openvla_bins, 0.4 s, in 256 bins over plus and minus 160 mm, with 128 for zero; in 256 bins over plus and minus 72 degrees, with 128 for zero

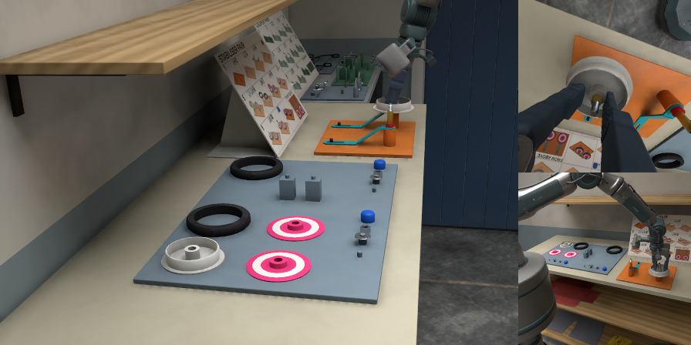R 361 -194 1791, -21 90 38, -22 34 -92, 33. Base. Camera 536, -5 -94 -34

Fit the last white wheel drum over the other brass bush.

127 117 123 128 128 128 92 128 128 128
